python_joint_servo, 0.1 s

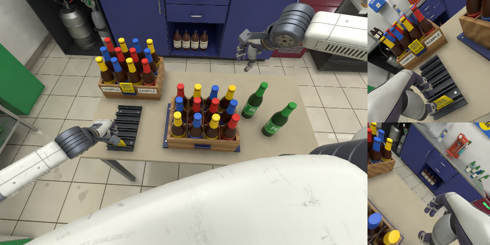R joints 105 85 -114 120 56 -57 56, 498 -400 314, 1 0 -100, 98 -17 1, 40, tips 15 19 124, 24 74 126, 6 74 126, -10 40 66, -22 39 60. L joints 42 49 -77 111 22 -54 54, 485 148 109, 0 0 -100, -94 35 0, 13, tips 15 -33 125, 24 -61 126, 7 -61 126, -10 -40 66, -21 -39 60. Torso joints 812. Base. Head -20 61. Camera 112 -23 746, 46 -17 -87, -35 -94 0
right.servo_j([1.831, 1.475, -1.992, 2.086, 0.978, -0.993, 0.986])
right.gripper.move(0.040)
right.move_thumb(0.015, 0.019, 0.124)
right.move_index(0.024, 0.074, 0.126)
right.move_middle(0.006, 0.074, 0.126)
right.move_ring(-0.010, 0.040, 0.066)
right.move_little(-0.022, 0.039, 0.060)
left.servo_j([0.730, 0.847, -1.342, 1.935, 0.388, -0.941, 0.949])
left.gripper.move(0.013)
left.move_thumb(0.015, -0.033, 0.125)
left.move_index(0.024, -0.061, 0.126)
left.move_middle(0.007, -0.061, 0.126)
left.move_ring(-0.010, -0.040, 0.066)
left.move_little(-0.021, -0.039, 0.060)
torso.move(0.812)
base.move(0.000, 0.000, 0.000)
head.move(-0.355, 1.056)

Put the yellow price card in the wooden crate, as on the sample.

right.servo_j([1.831, 1.474, -1.992, 2.086, 0.977, -0.994, 0.987])
right.move_index(0.024, 0.075, 0.126)
right.move_little(-0.021, 0.039, 0.060)
left.servo_j([0.732, 0.848, -1.348, 1.927, 0.395, -0.922, 0.932])
left.move_thumb(0.015, -0.034, 0.125)
left.move_index(0.023, -0.060, 0.126)
left.move_middle(0.007, -0.061, 0.125)
left.move_little(-0.021, -0.039, 0.059)
